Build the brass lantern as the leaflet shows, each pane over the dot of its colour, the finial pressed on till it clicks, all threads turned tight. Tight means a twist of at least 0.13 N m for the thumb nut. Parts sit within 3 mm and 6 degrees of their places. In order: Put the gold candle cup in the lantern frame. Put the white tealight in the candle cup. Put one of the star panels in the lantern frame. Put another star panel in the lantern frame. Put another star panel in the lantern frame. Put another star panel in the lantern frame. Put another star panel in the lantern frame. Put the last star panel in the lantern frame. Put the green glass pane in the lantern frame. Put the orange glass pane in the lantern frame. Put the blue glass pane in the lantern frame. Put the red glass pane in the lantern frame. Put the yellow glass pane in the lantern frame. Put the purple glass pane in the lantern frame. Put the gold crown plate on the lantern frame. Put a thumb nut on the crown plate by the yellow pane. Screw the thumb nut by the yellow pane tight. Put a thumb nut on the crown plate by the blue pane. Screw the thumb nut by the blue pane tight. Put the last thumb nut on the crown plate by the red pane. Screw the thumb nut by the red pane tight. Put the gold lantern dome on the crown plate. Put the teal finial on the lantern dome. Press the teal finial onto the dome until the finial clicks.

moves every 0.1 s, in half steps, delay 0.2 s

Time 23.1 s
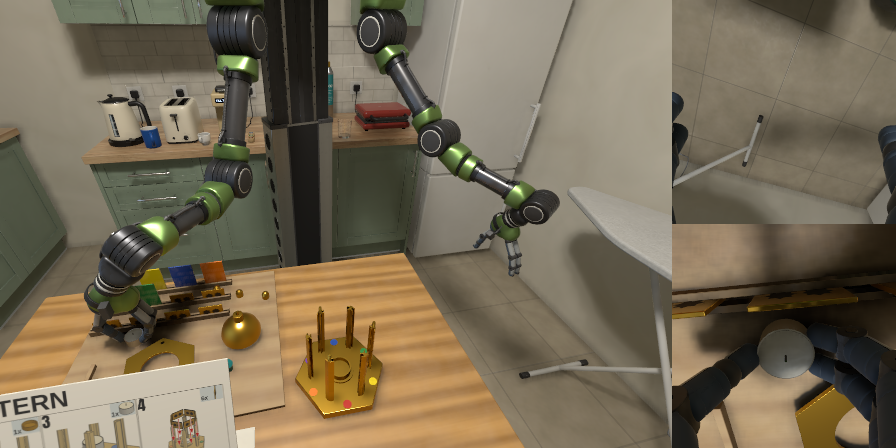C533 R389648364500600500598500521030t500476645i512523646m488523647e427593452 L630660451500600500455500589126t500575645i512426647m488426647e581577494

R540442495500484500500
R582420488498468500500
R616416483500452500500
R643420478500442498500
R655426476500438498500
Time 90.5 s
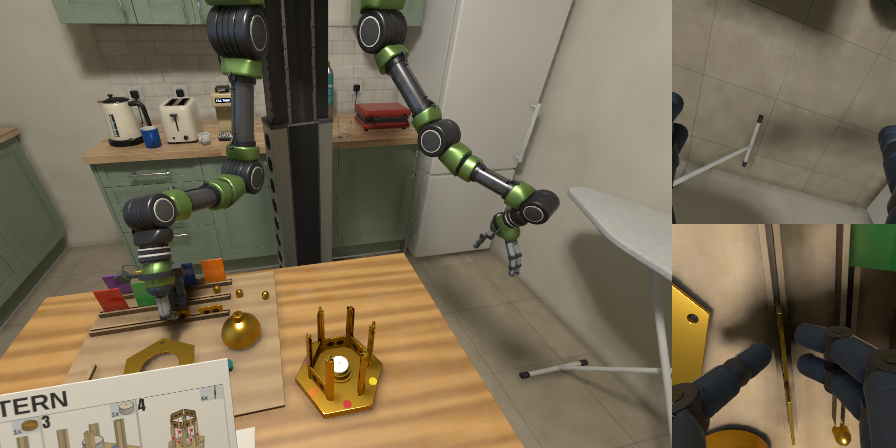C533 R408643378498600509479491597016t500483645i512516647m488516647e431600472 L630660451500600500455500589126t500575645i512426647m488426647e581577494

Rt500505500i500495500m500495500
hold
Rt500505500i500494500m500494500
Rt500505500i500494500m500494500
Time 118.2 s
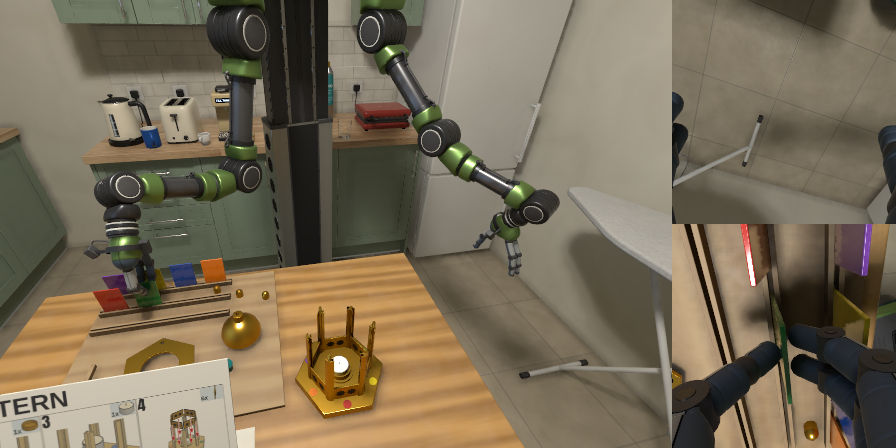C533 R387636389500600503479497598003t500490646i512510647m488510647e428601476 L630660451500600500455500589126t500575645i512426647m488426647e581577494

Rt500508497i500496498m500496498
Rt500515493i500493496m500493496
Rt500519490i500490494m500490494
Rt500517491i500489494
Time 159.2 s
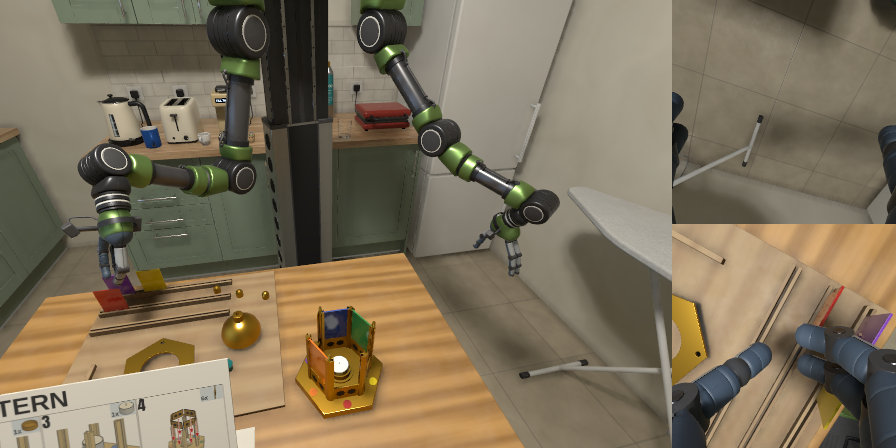C533 R379619380481596482433500575016t500483645i512516646m488516647e423599470 L630660451500600500455500589126t500575645i512426647m488426647e581577494

R462522509516554488500
R482512506
hold
hold
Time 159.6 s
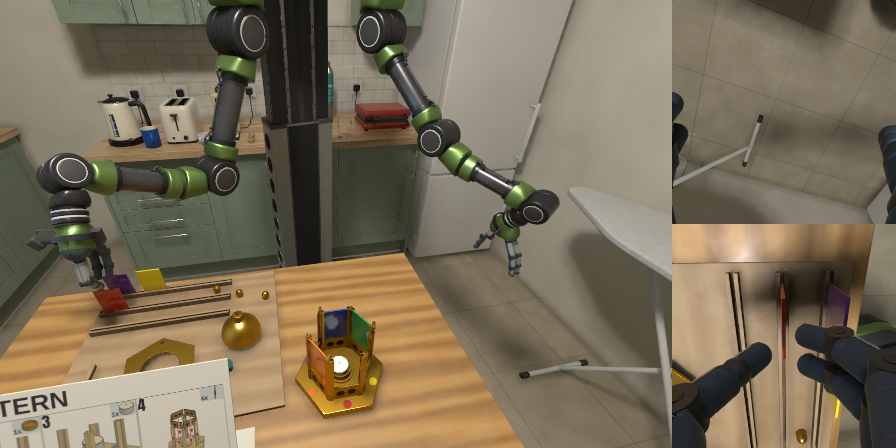C533 R369624382498600508474492596016t500483645i512516646m488516647e415594461 L630660451500600500455500589126t500575645i512426647m488426647e581577494

hold
hold
hold
hold
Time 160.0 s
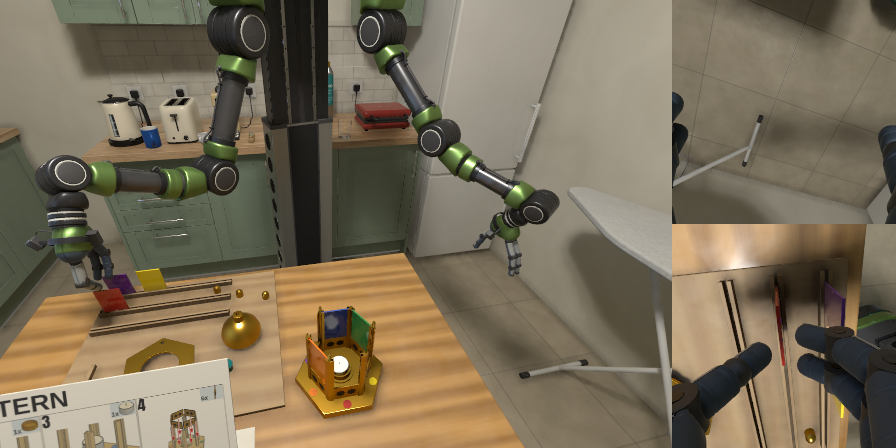C533 R369624383498600509479491597016t500483645i512516646m488516647e415594461 L630660451500600500455500589126t500575645i512426647m488426647e581577494

R502498502
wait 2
R502524502502500500500
R502550502504500500500
R502568504
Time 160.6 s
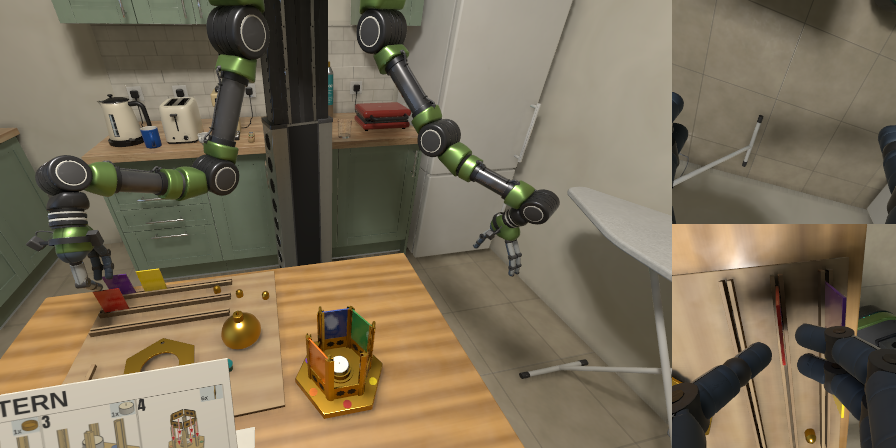C533 R369624382498600509479491597016t500483645i512516646m488516647e415594461 L630660451500600500455500589126t500575645i512426647m488426647e581577494

R502564504504500500500
R502544502
hold
hold
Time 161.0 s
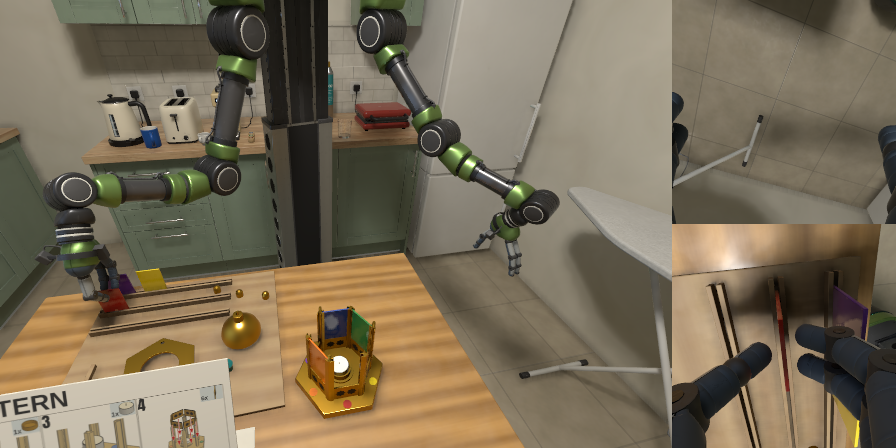C533 R369635383498599511479489597016t500483645i512516646m488516647e416595462 L630660451500600500455500589126t500575645i512426647m488426647e581577494

Rt500504500i500497500m500495500
Ri500496500
Rt500505500i500496500m500494500
Rt500505500i500496500m500494500
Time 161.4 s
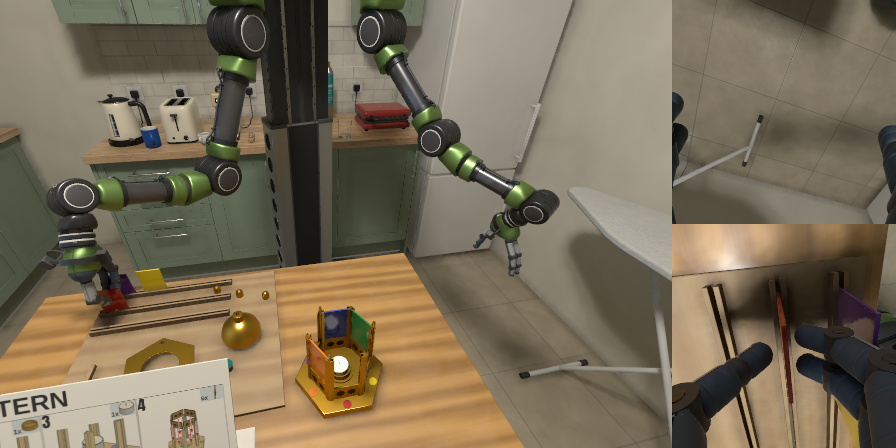C533 R369636383498599511479489597011t500485645i512514646m488513647e416595462 L630660451500600500455500589126t500575645i512426647m488426647e581577494

Rt500505500i500496500m500494500
Rt500505500i500496500m500494499
Rt500502500i500496500m500498499
Rt500499500i500495500m500499499
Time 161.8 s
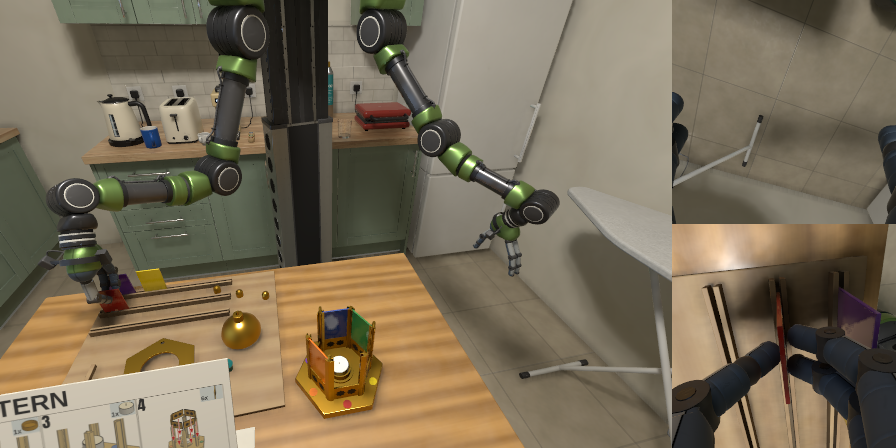C533 R369636383498599511479489597002t500490646i512510646m488508647e416595462 L630660451500600500455500589126t500575645i512426647m488426647e581577494

Ri500495500
Rt500507497i500497498m500494498
Rt500514494i500494497m500490496
Rt500519491i500491495m500487494
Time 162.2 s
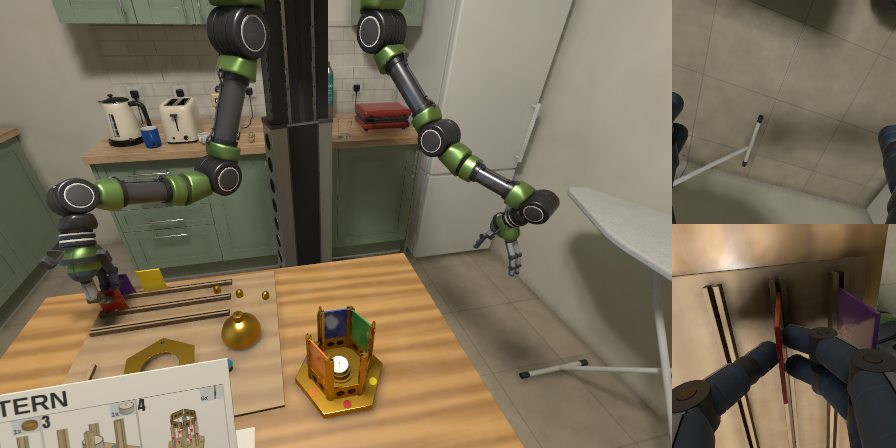C533 R369636383498599511479489597000t500489646i512507647m488507647e416595462 L630660451500600500455500589126t500575645i512426647m488426647e581577494

Rt500516492i500490495
hold
hold
R506470500498490500500m500487494
R518446496496476504500
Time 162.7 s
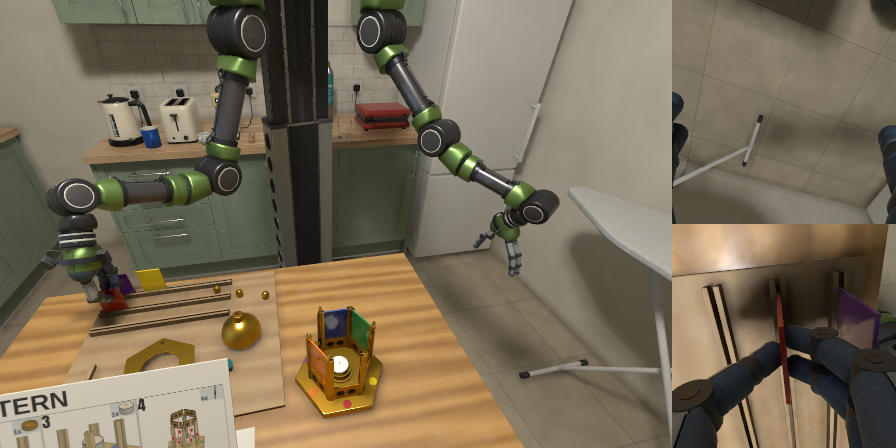C533 R369636383498599511479489597000t500492645i512507646m488507647e416595462 L630660451500600500455500589126t500575645i512426647m488426647e581577494

R542432489484446512500
R566436482473418525500
R582448482459398537500
R589456480451390547500
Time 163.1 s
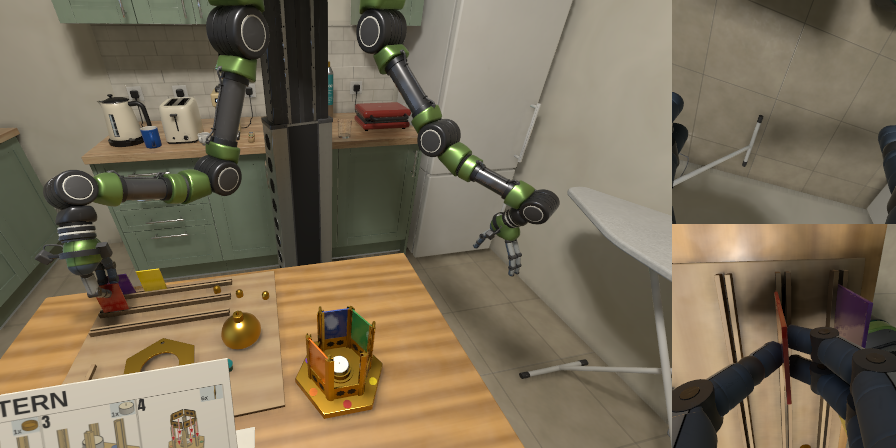C533 R371630382495600508468490594000t500492645i512508646m488507646e416595462 L630660451500600500455500589126t500575645i512426647m488426647e581577494

R589464480451390553500
R589466478454390559500
R591468474460390565500
R593468472468390569500
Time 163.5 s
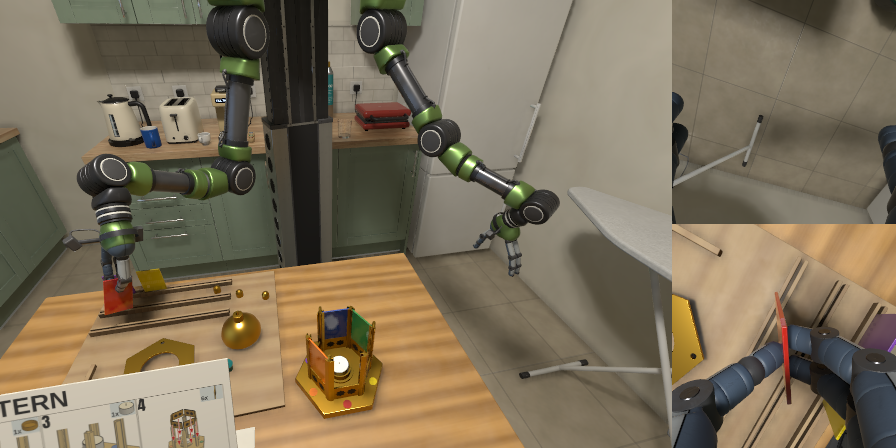C533 R384622378476594477423496564000t500492645i512508646m488507646e425599471 L630660451500600500455500589126t500575645i512426647m488426647e581577494

R595468469476390573500
R597468469484390576500
R599468469490392580500
R601468467496394582500
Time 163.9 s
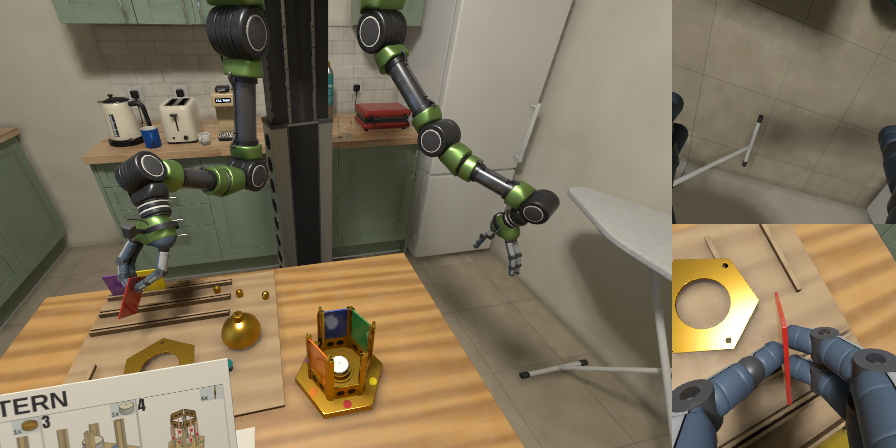C533 R400616372470573439406466506000t500493645i512508646m488507646e433602481 L630660451500600500455500589126t500575645i512426647m488426647e581577494

R601468465500396584500
R601468463504396584500t500514494i500489495m500486494
R603468463504396586500
R603468463506398588500
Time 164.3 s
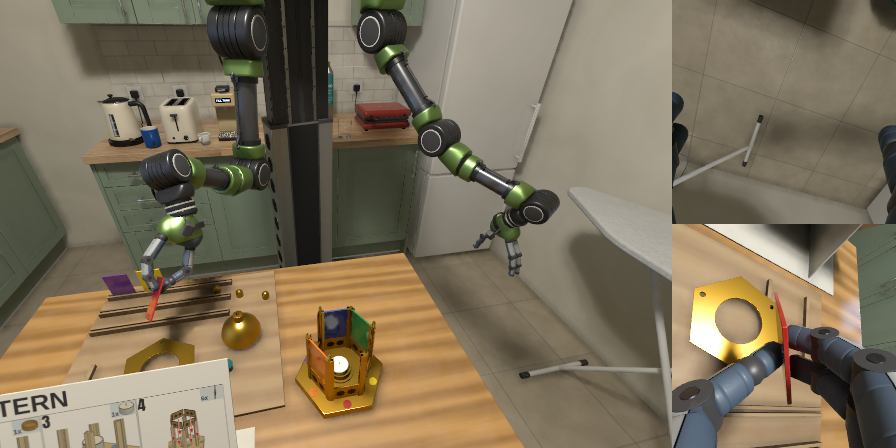C533 R417611366480559422441429461000t500493645i512508646m488507646e435601478 L630660451500600500455500589126t500575645i512426647m488426647e581577494

R603468463504400590500
R603468463504400590500
R603470463504400590500
R605470463502400590500
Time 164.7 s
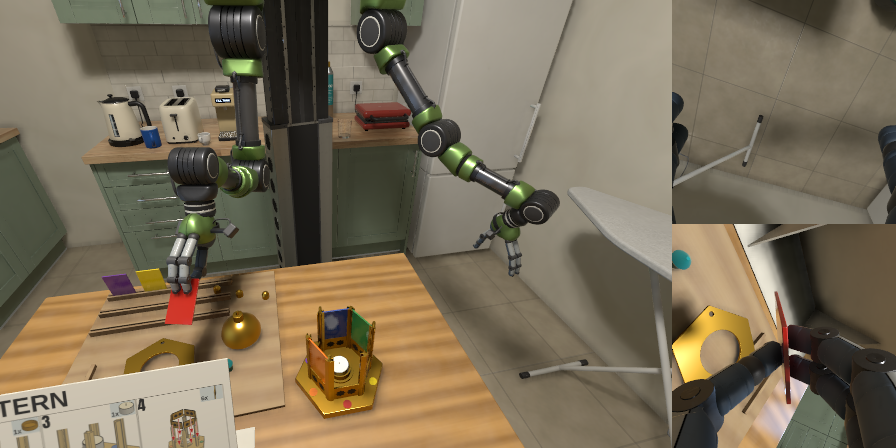C533 R433606359498556417508418444000t500492645i512507646m488506647e437600472 L630660451500600500455500589126t500575645i512426647m488426647e581577494

R605472461504400590500
R605470461504400590500
R603472461508398588500
R603472461512398586500
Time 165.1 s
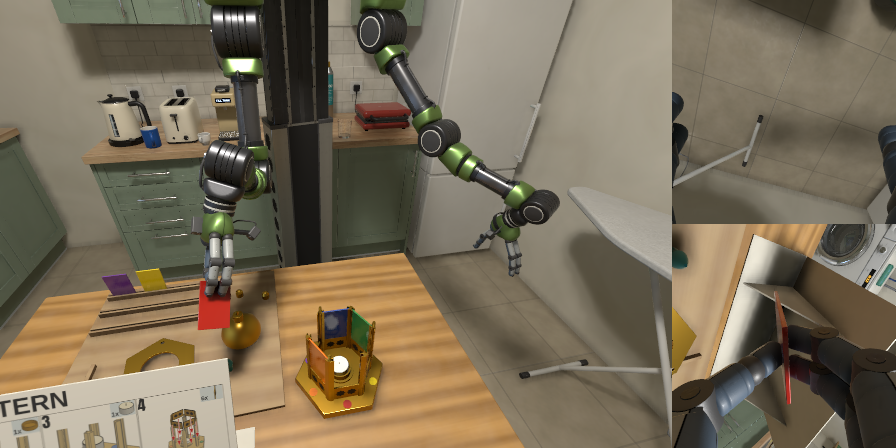C533 R451602353514561422571439465000t500492645i512507646m488506647e442598465 L630660451500600500455500589126t500575645i512426647m488426647e581577494

R601474461520396581500
R599476461528396577500
R595476461538394573500
R591478462546394567500
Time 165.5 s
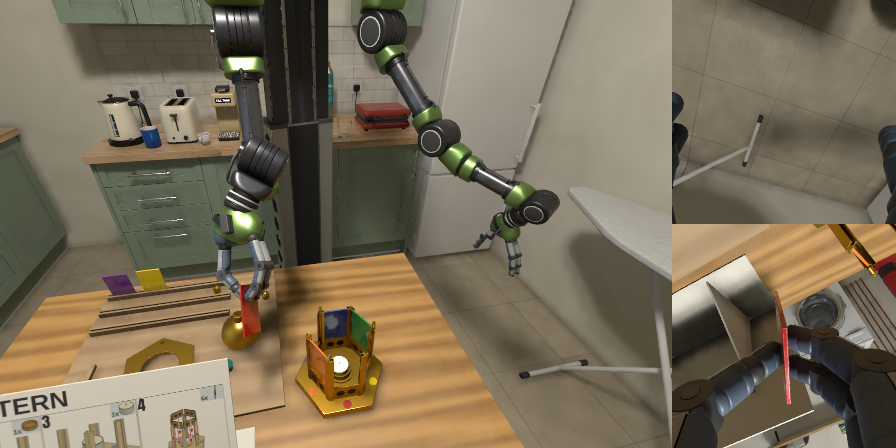C533 R468598347523575438597480512000t500492645i512507646m488506647e449594454 L630660451500600500455500589126t500575645i512426647m488426647e581577494

R591480462552392561500
R589482462555390555500
R593484462553386547500
R593488462547382537500
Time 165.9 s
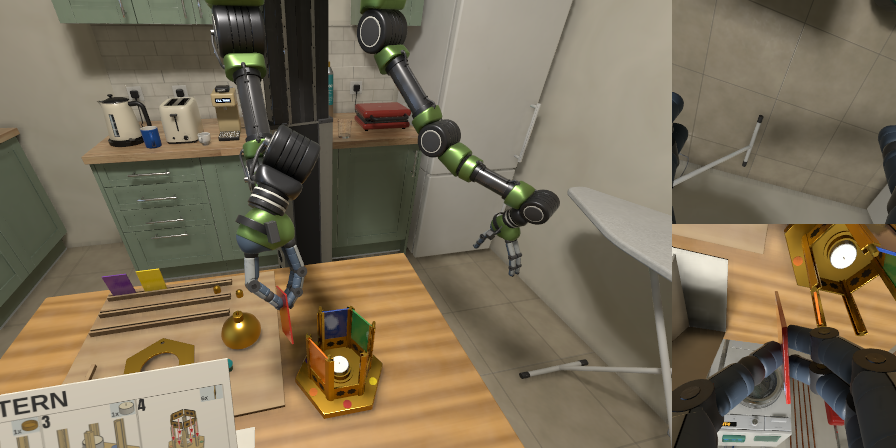C533 R483596341518594472577504564000t500492645i512507646m488506647e459582437 L630661451500600500455500589126t500575645i512426647m488426647e581577494

R599494461535376527500
R597506463520376517500
R579526472510398508500
R556542481502426502500
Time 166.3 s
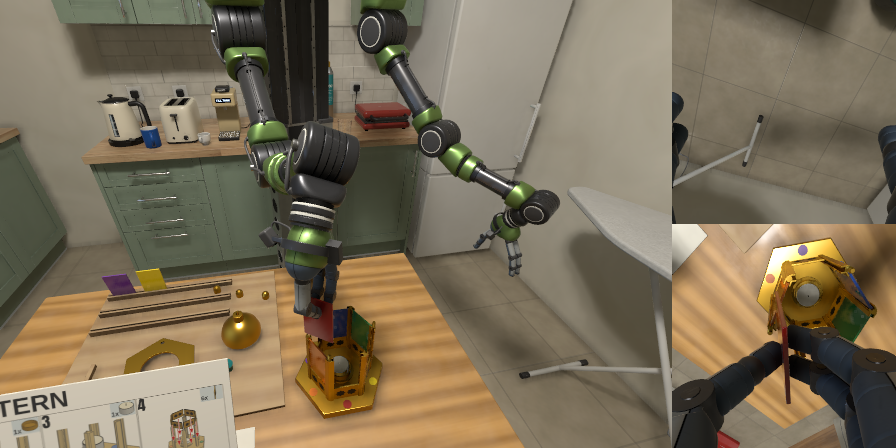C533 R498595336503600505523494597000t500492645i512507646m488506647e467566423 L630661451500600500455500589126t500575645i512426647m488426647e581577494

R530538491500460498500
R512524498
hold
hold
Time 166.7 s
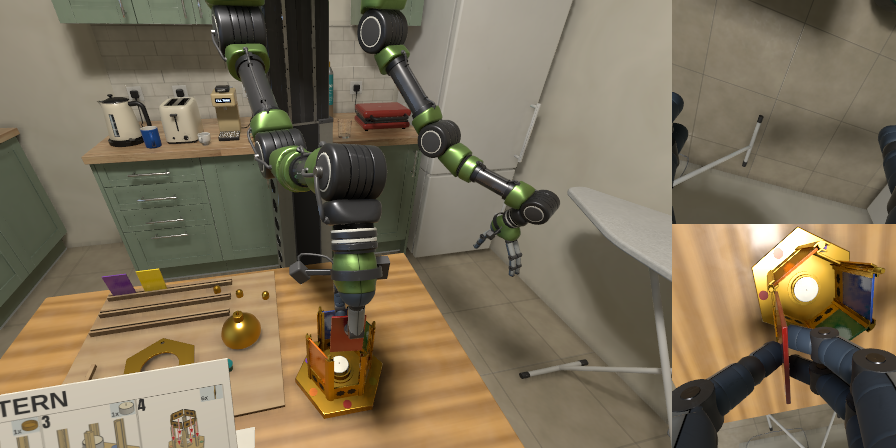C533 R507599332498600509484491598000t500492645i512507646m488506647e469563421 L630661451500600500455500589126t500575645i512426647m488426647e580577495

R498500502
hold
R496500502500496498500t500513494m500486493
R492502502500492496500
R490506502500490494500
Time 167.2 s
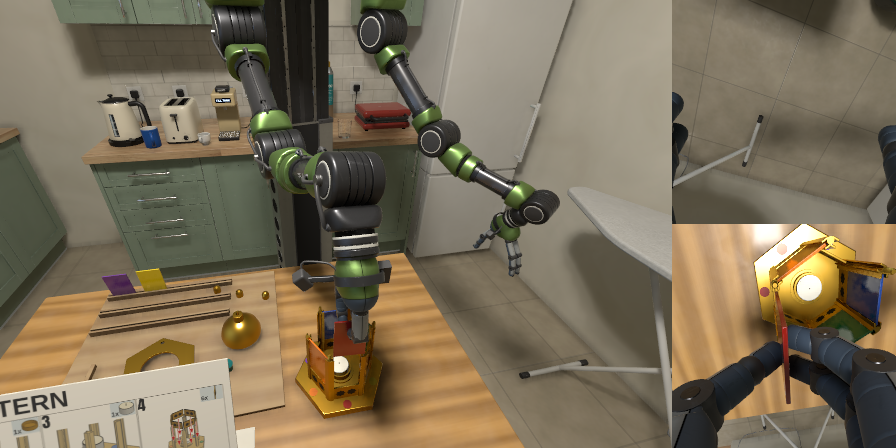C533 R508601332499600508482492598000t500492645i512507646m488506647e469564422 L630661451500600500455500589126t500575645i512426647m488426647e581577494

R492508502
R496512502
R498512502
R498512502
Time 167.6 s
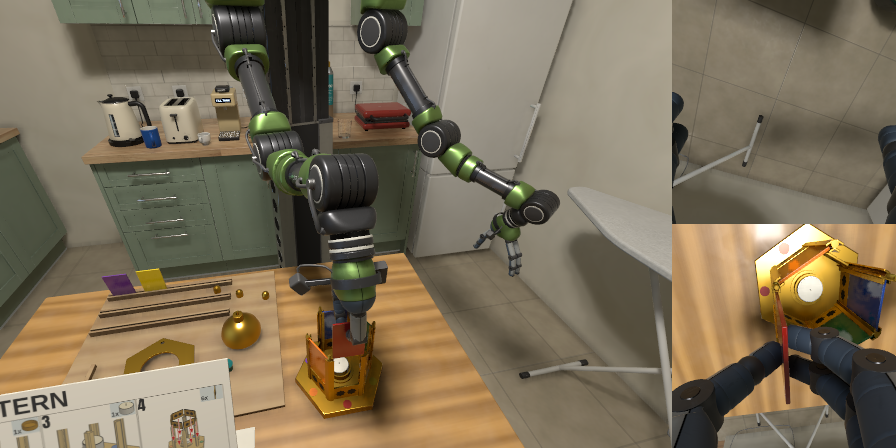C533 R507602332501600508477492597000t500492645i512507646m488506647e468565422 L630661451500600500455500589126t500575645i512426647m488426647e581577494

hold
hold
hold
hold
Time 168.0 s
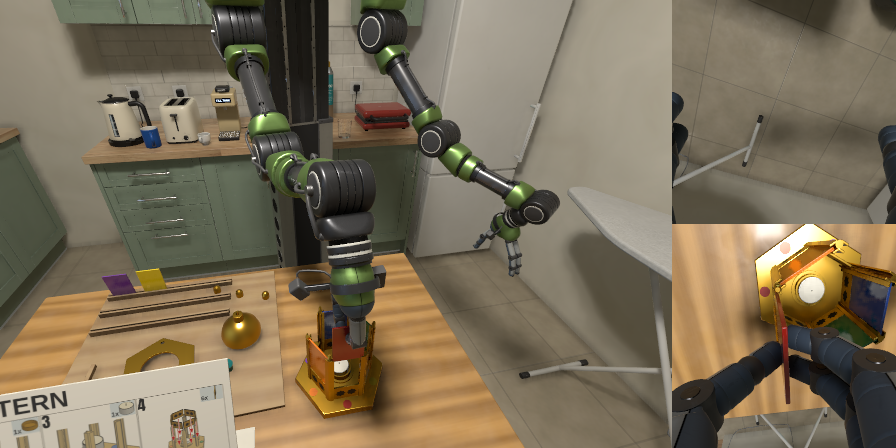C533 R507604332501600508477492597000t500492645i512507646m488506647e467565422 L630661451500600500455500589126t500575645i512426647m488426647e581577494

hold
hold
R496498502
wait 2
R498522502
R498548502
R498576504502500502500
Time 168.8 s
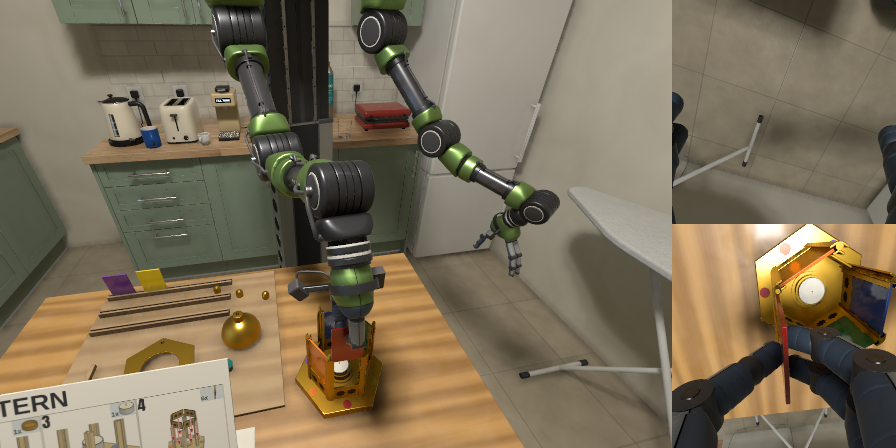C533 R506604332501600508477492597000t500492645i512507646m488506647e467565422 L630661451500600500455500589126t500575645i512426647m488426647e581577494

R498588504
R498588504
R498578504
R498552502
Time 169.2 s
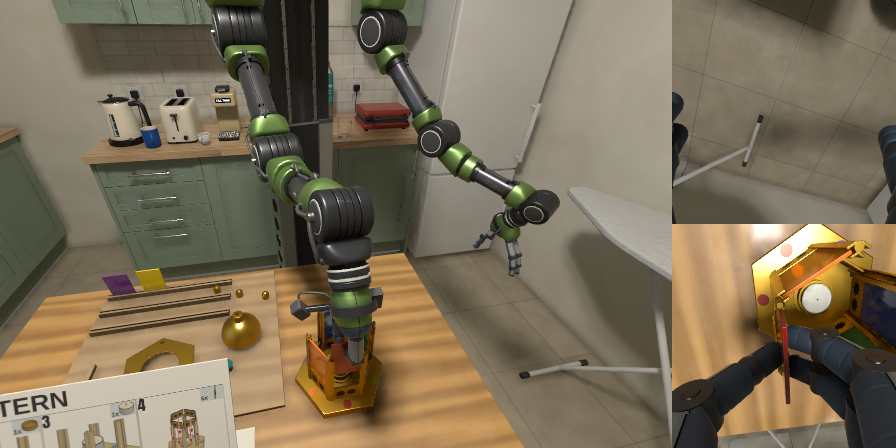C533 R506617332500600510477491597000t500492645i512507646m488506647e467567423 L630661451500600500455500589126t500575645i512426647m488426647e581577494

hold
hold
hold
hold
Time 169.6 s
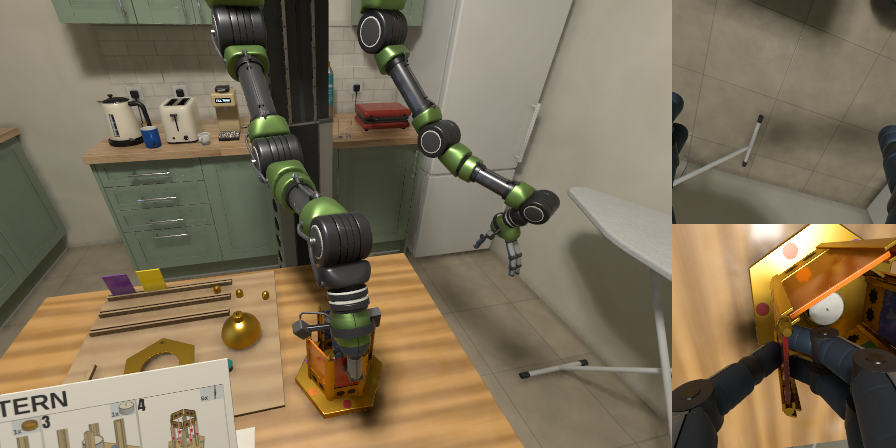C533 R506624332500600509477491597000t500492645i512507646m488506647e467567424 L630661451500600500455500589126t500575645i512426647m488426647e581577494

Rt500510496i500491496m500489495
Rt500503499i500497499m500496499
Rt500499500i500501500m500501500
Rt500498500i500502500m500502500
Rt500497500i500503500m500503500
Rt500496500i500504500m500504500
Rt500494500i500506500m500507500
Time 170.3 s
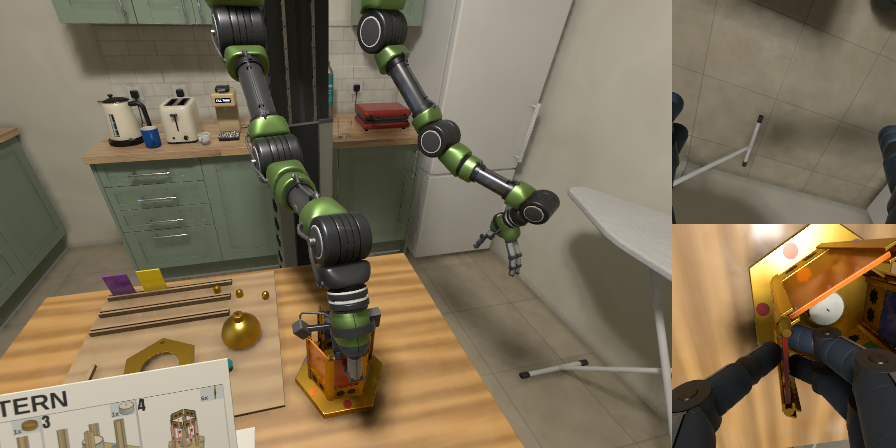C533 R506624332500600509477491597003t500490646i512510646m488509647e467567424 L630661451500600500455500589126t500575645i512426647m488426647e581577494

hold
Ri500503500
hold
hold
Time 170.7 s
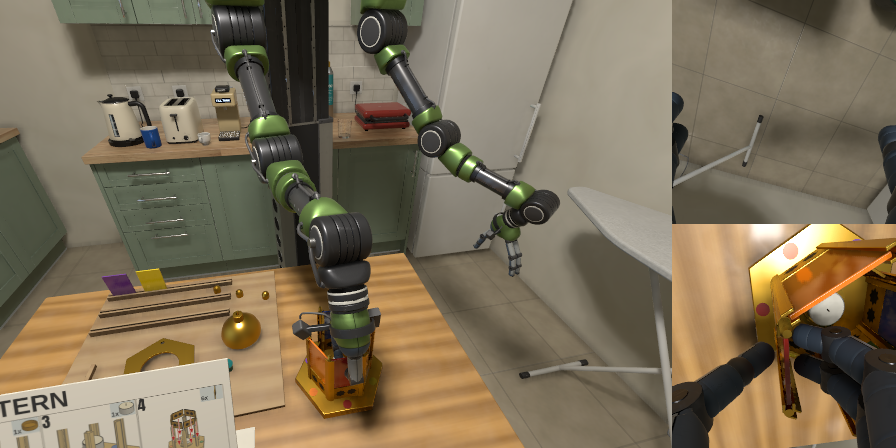C533 R506624332500600509477491597014t500484646i512515646m488515647e467567424 L630661451500600500455500589126t500575645i512426647m488426647e581577494

hold
R498466502
R494436504500504500500t500499500i500501500
R474410515498530498500
R451408529496564498500
R425424544492596494500
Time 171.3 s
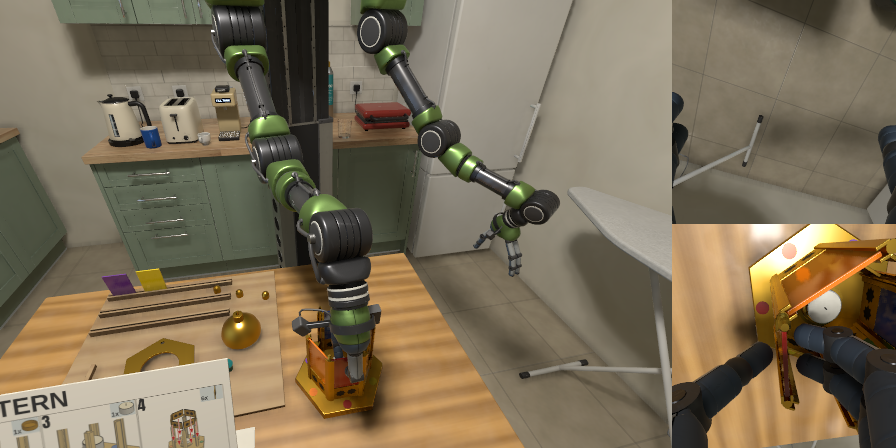C533 R506619332500600509478491597015t500483646i512516647m488515647e467568424 L630661451500600500455500589126t500575645i512426647m488426647e581577494

R411444552488618490500
R406466559475626479500
R406480559463626469500
R408490558453622459500
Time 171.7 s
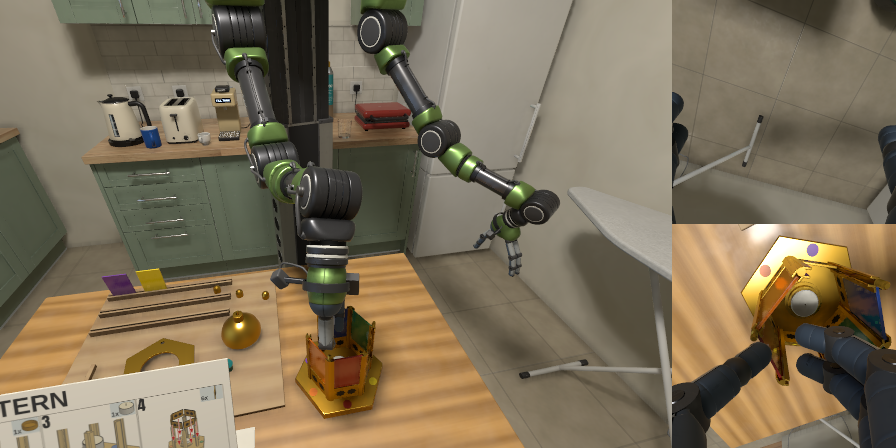C533 R496607338507600503527495596016t500483646i512516647m488515647e462577432 L630661451500600500455500589126t500575645i512426647m488426647e581577494

R409496556447616451500
R409500556446612443500
R411502556448610437500
R409502556456608429500
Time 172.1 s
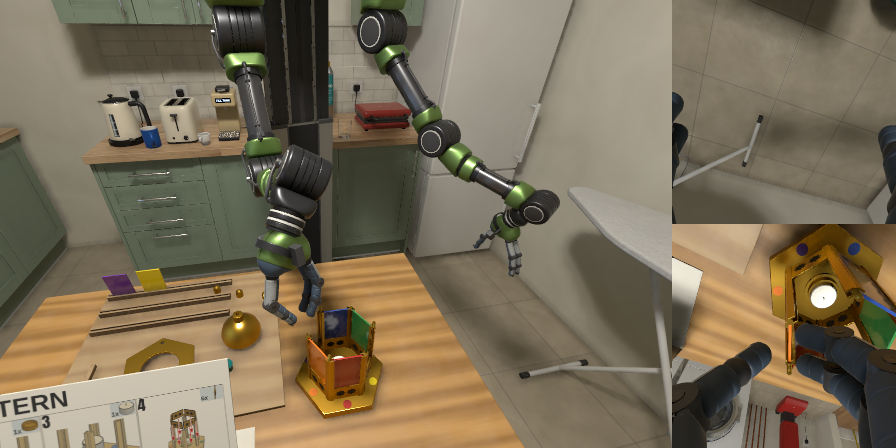C533 R482606346521593468581502559016t500483646i512516647m488515647e453591450 L630661451500600500455500589126t500575645i512426647m488426647e581577494

R407504556464608423500
R406506559476606417500
R404508559484606414500
R404508559494604410500
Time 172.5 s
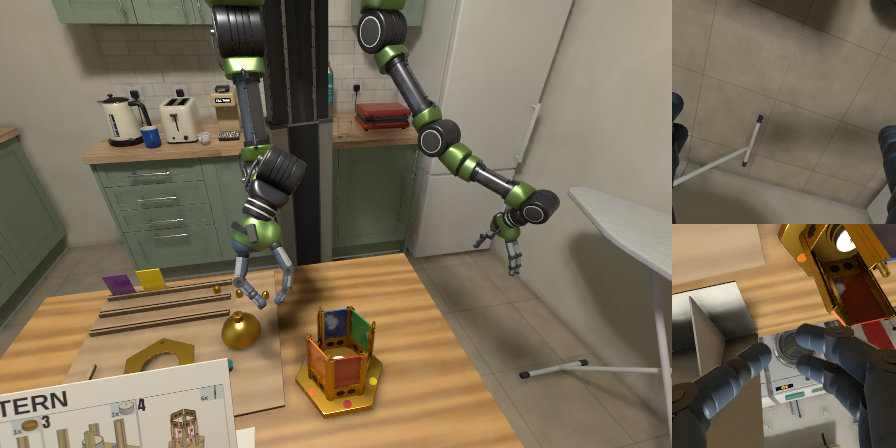C533 R468606354524572434596474507016t500483646i512516647m488515647e445599468 L630660451500600500455500589126t500575645i512426647m488426647e581577494

R403510557498602408500
R403510557502602408500
R403512557504600408500
R403512557504600406500
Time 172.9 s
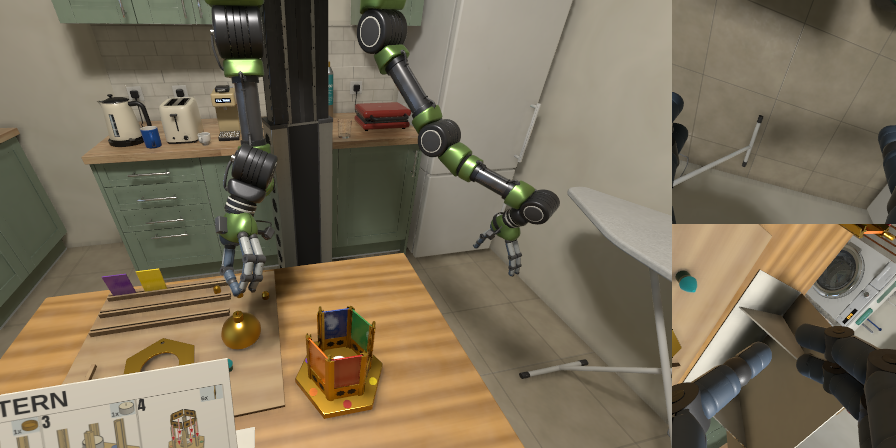C533 R453607363514558420563432461016t500483646i512516647m488515647e439601477 L630660451500600500455500589126t500575645i512426647m488426647e581577494

R403514557504600406500
R405514557502602406500
R407514556500602408500
R407514554498602408500
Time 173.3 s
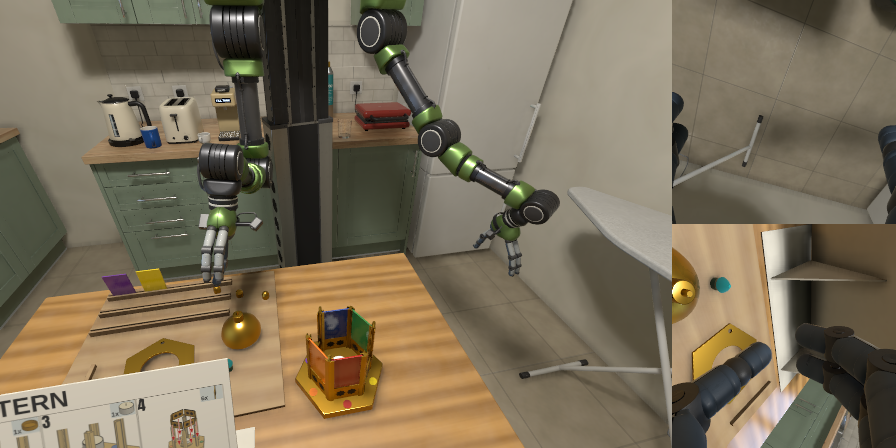C533 R437609371498557418495418443016t500483646i512516647m488515647e437602485 L630660451500600500455500589126t500575645i512426647m488426647e581577494

R407514554498604408500
R409516552500606410500
R409516552504606412500
R411518550510608416500
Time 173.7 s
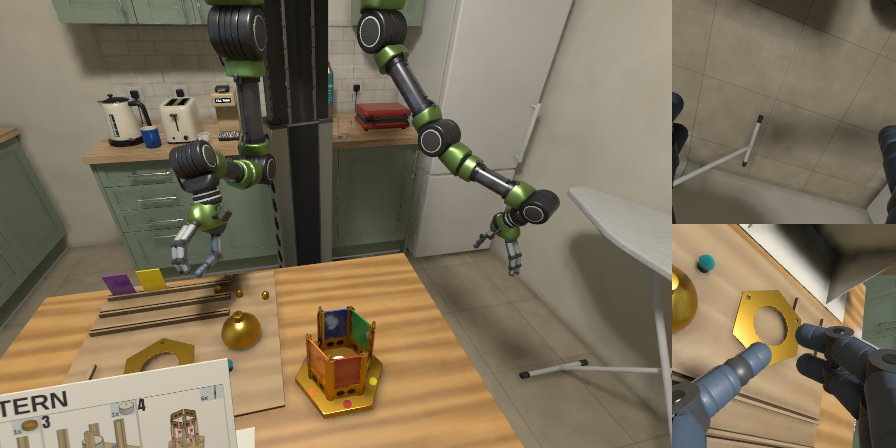C533 R422611379482561423430438466016t500483646i512516647m488515647e438602494 L630660451500600500455500589126t500575645i512426647m488426647e581577494

R413516548516610420500
R415518544522612423500
R417518542530612427500
R419518540538612431500
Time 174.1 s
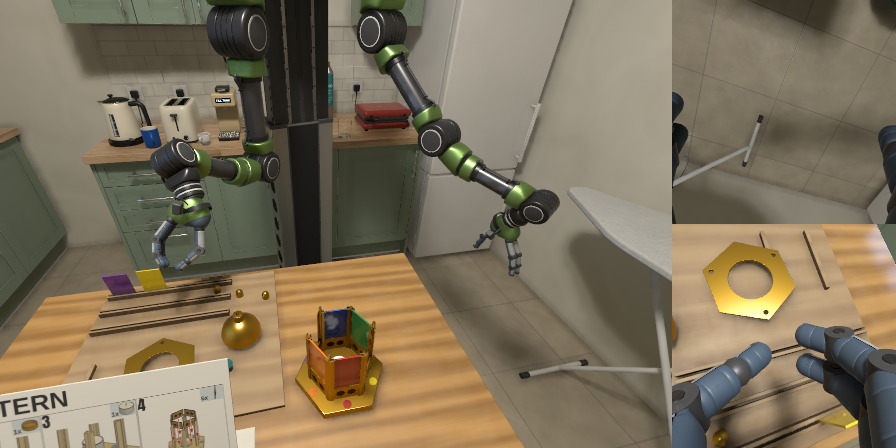C533 R408615387473576441404478516016t500483646i512516647m488515647e439602495 L630660451500600500455500589126t500575645i512426647m488426647e581577494

R421518538546612437500
R423522536553612443500
R427524534555610449500
R435528532545598461500
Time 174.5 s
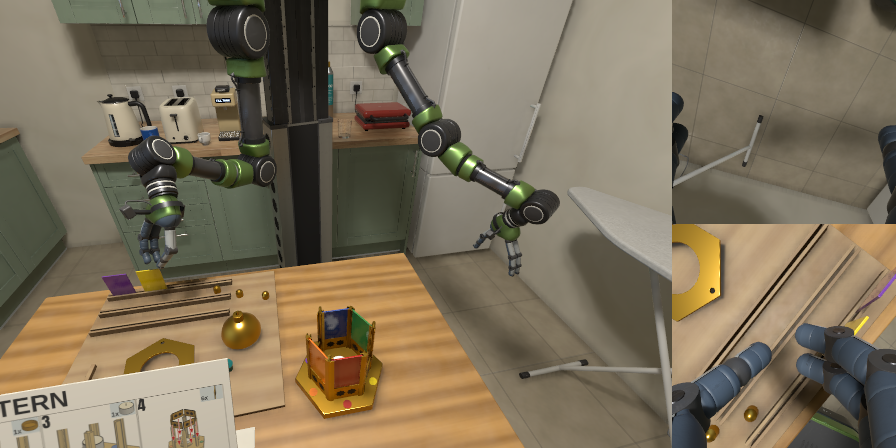C533 R395618394479595475427502568016t500483646i512516647m488515647e434602485 L630660451500600500455500589126t500575645i512426647m488426647e581577494

R447528527533582473500
R466522519520554485500
hold
hold
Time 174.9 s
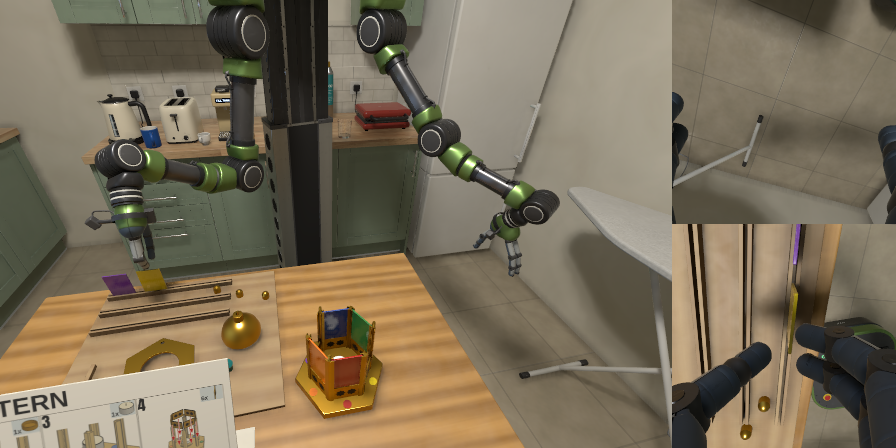C533 R385623399496600506471493595016t500483646i512516647m488515647e427601477 L630660451500600500455500589126t500575645i512426647m488426647e581577494

hold
hold
hold
hold
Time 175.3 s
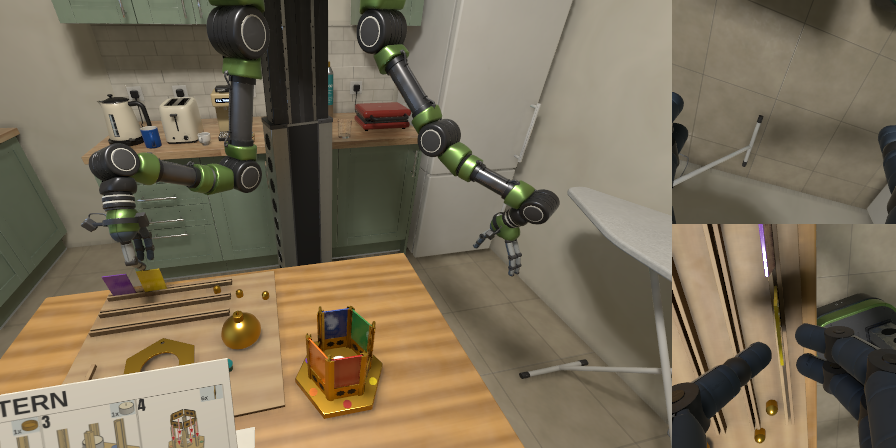C533 R384624400498600509478491597016t500483646i512516647m488515647e427601477 L630660451500600500455500589126t500575645i512426647m488426647e581577494

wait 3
R502526502502502502500
R502550500504502502500
R502568500
R500564500
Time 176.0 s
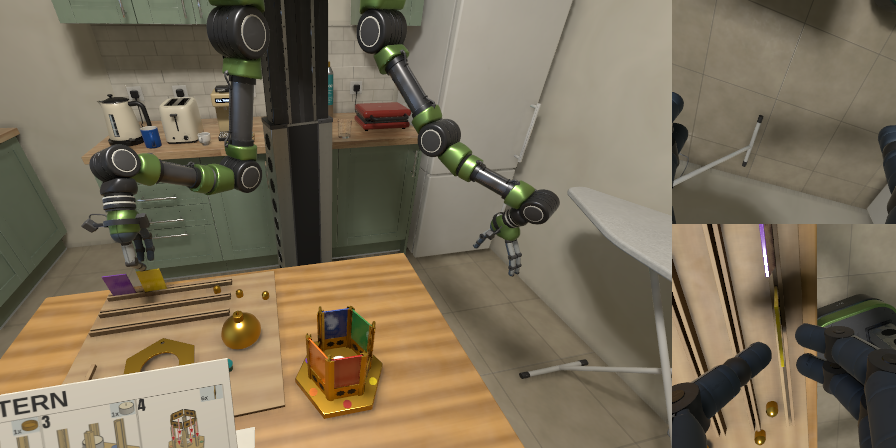C533 R384627400498599510479490597016t500483646i512516647m488515647e428601478 L630660451500600500455500589126t500575645i512426647m488426647e581577494

R500546502
hold
hold
Rt500505500i500496500m500495500
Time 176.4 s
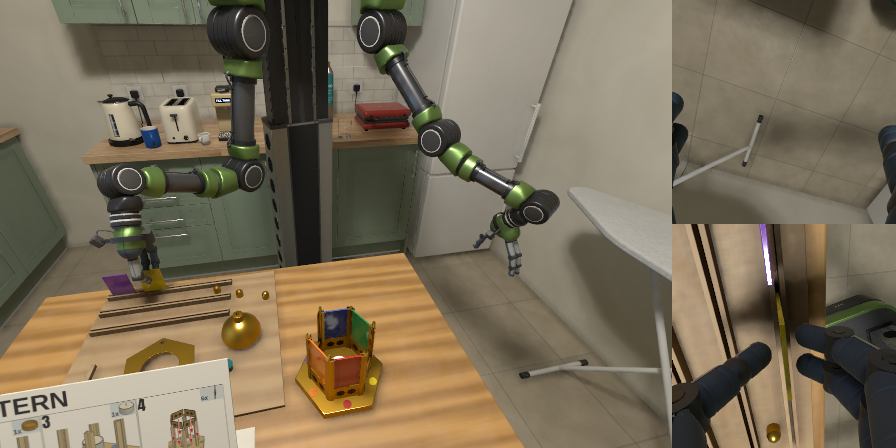C533 R384635400498599511479489597016t500483646i512516647m488515647e429601479 L630660451500600500455500589126t500575645i512426647m488426647e581577494

Ri500495500m500494500
Rt500505500i500495500m500494500
Rt500506500i500495500m500494500
Rt500505500i500495500m500494500
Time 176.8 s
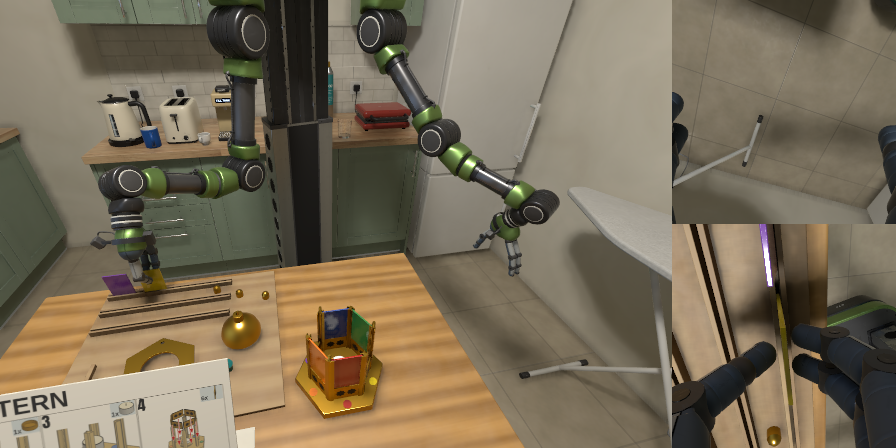C533 R384636400498599511479489597007t500487646i512512647m488511647e429601480 L630660451500600500455500589126t500575645i512426647m488426647e581577494

Rt500506500i500495500
Rt500501500i500495500m500499499
Rt500505498i500498499m500495498
Rt500511494i500494496m500490495
Rt500516491i500490494m500486493
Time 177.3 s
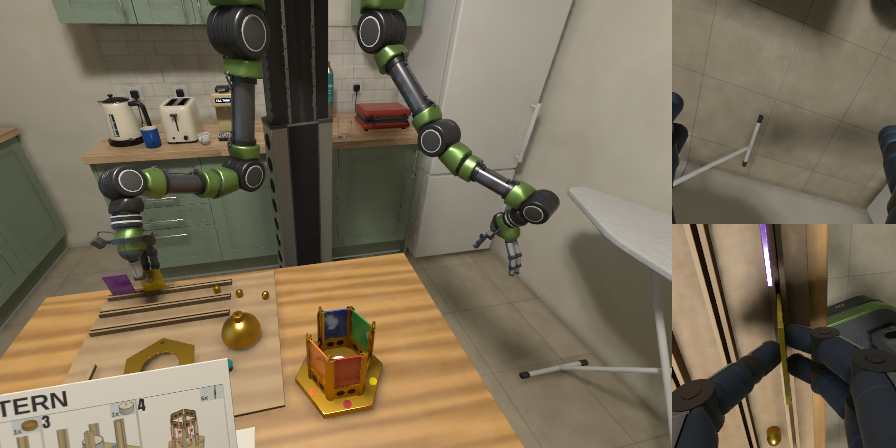C533 R384636400498599511479489597000t500491646i512508647m488508647e429601480 L630660451500600500455500589126t500575645i512426647m488426647e581577494

Rt500516491i500489494m500486493
Rt500515492i500489495
hold
Rm500486494
hold
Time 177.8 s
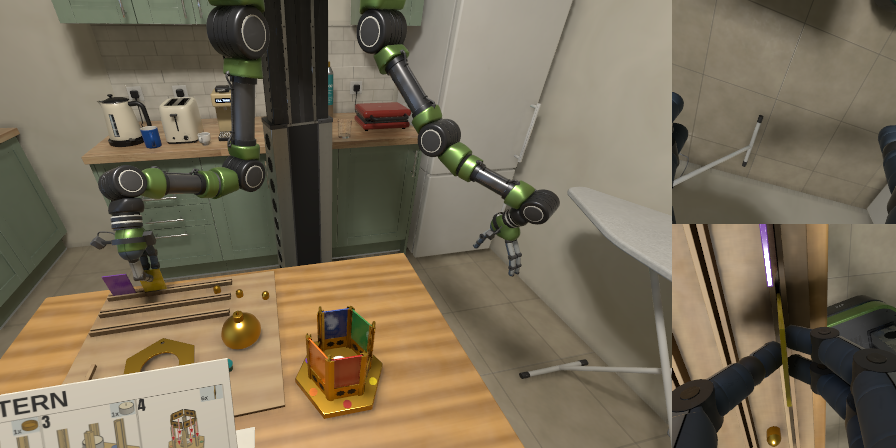C533 R384636400498599511479489597000t500493645i512507646m488507647e429601480 L630660451500600500455500589126t500575645i512426647m488426647e581577494

hold
R504466500
R516436496500496500500
R547410479500486500500
R583406464500474500500
R615414449500466500500
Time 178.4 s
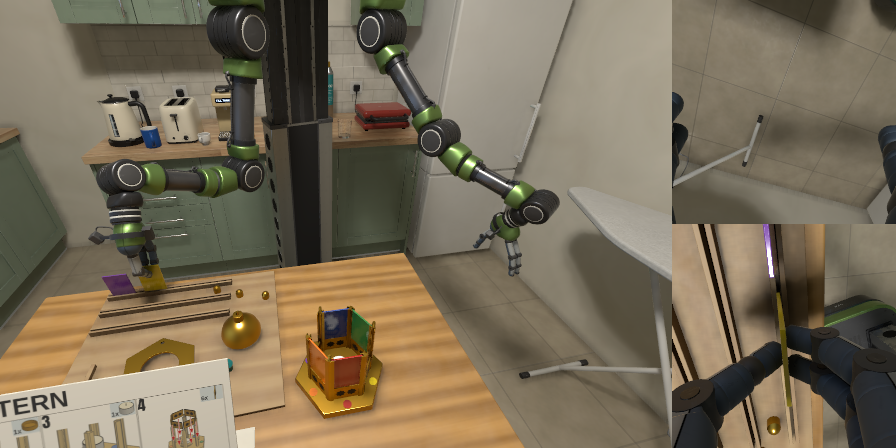C533 R386630399497599511478489597000t500493645i512507646m488507647e429601479 L630660451500600500455500589126t500575645i512426647m488426647e581577494

R633424442500460498500
R640434438500458498500
R642440436500458498500
R644444436500458498500
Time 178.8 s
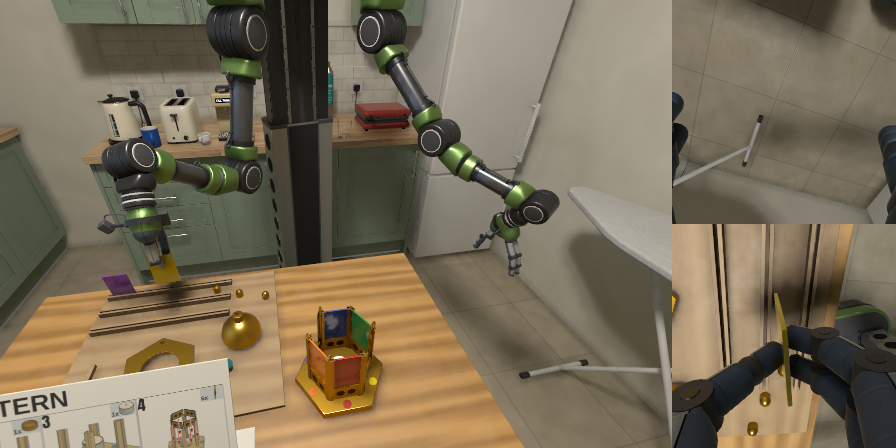C533 R403617391495599510461489591000t500493645i512507646m488507647e429600473 L630660451500600500455500589126t500575645i512426647m488426647e581577494

R646448436498458498500
R646452436498460498500
R648454436498460498500
R648456434500462498500
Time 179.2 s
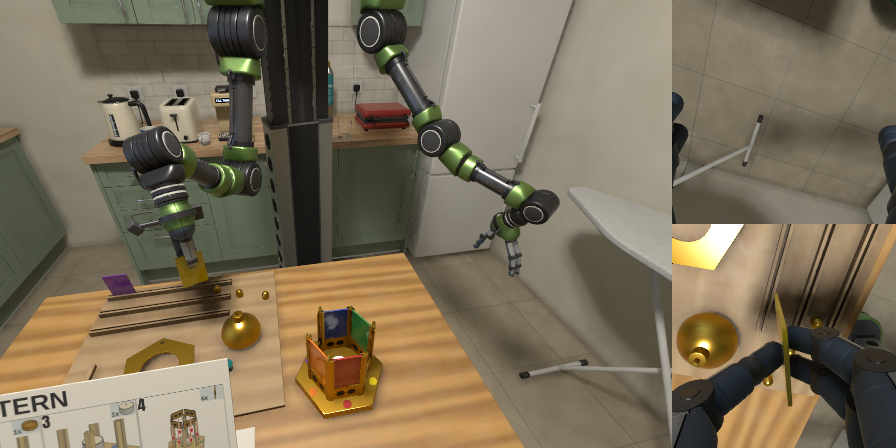C533 R426608381493599509441489580000t500493645i512507646m488507647e431598463 L630660451500600500455500589126t500575645i512426647m488426647e581577494

R648458434500464498500
R648462434500466498500
R648464434498468498500
R650466434498470496500
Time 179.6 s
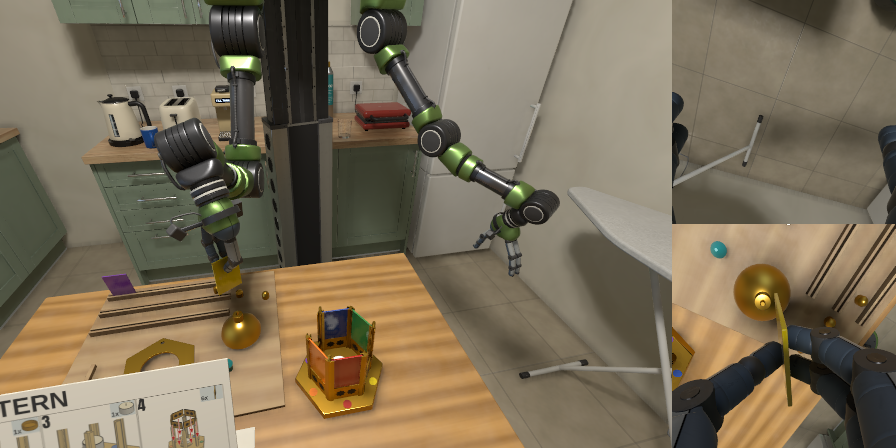C533 R449602370492599507426489566000t500493645i512507646m488507647e437593451 L630660451500600500455500589126t500575645i512426647m488426647e581577494

R650468434498472496500
R650472434498472498500
R650474434498474498500
R650478434498476498500
